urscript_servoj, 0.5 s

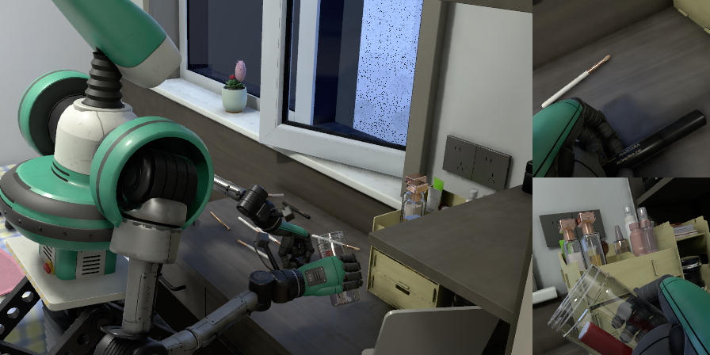R joints -15 13 -13 118 101 27 -44, 500 -187 94, 86 33 -38, 49 -71 50, 28, tips 16 20 123, 21 67 124, 5 59 124, -12 64 121, -27 78 109. L joints 66 29 -88 96 23 -61 92, 527 -5 -4, 2 -25 -97, -100 -9 0, 5, tips 18 -30 107, 18 -56 108, 7 -44 70, -10 -40 62, -21 -39 56. Torso joints 230. Base. Camera -364 -1079 781, 55 75 -37, 82 -58 3
servoj([-0.2651, 0.2182, -0.2201, 2.0534, 1.7600, 0.4636, -0.7747]) # right
rq_move(180) # right
set_thumb([0.016, 0.020, 0.123]) # right
set_index([0.021, 0.067, 0.124]) # right
set_middle([0.005, 0.059, 0.124]) # right
set_ring([-0.012, 0.064, 0.121]) # right
set_little([-0.027, 0.078, 0.109]) # right
servoj([1.1461, 0.5126, -1.5306, 1.6772, 0.4090, -1.0584, 1.6079]) # left
rq_move(241) # left
set_thumb([0.018, -0.030, 0.107]) # left
set_index([0.018, -0.056, 0.108]) # left
set_middle([0.007, -0.044, 0.070]) # left
set_ring([-0.010, -0.040, 0.062]) # left
set_little([-0.021, -0.039, 0.056]) # left
set_torso([0.230])
set_base([0.000, 0.000, 0.0000])

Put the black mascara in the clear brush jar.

servoj([-0.2653, 0.2188, -0.2195, 2.0554, 1.7638, 0.4637, -0.7781]) # right
rq_move(221) # right
set_thumb([0.016, 0.049, 0.117]) # right
set_index([0.021, 0.051, 0.120]) # right
set_middle([0.004, 0.049, 0.120]) # right
set_ring([-0.011, 0.058, 0.119]) # right
set_little([-0.027, 0.076, 0.109]) # right
servoj([1.2688, 0.5006, -1.4961, 1.7809, 0.5285, -1.2633, 1.4958]) # left
rq_move(255) # left
set_thumb([0.017, -0.030, 0.106]) # left
set_index([0.020, -0.050, 0.106]) # left
set_middle([0.007, -0.044, 0.065]) # left
set_ring([-0.010, -0.041, 0.058]) # left
set_little([-0.021, -0.040, 0.053]) # left
set_base([0.000, 0.000, -0.0002])
